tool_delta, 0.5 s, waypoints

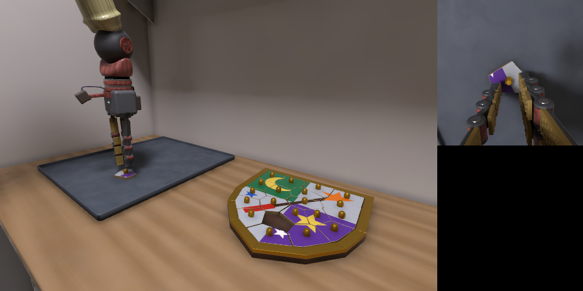R -244 212 565, 0 100 -1, -65 0 76, 24. Base. Camera 265, 0 29 96, 100 -1 0

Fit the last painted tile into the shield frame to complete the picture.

R500498503500500499500
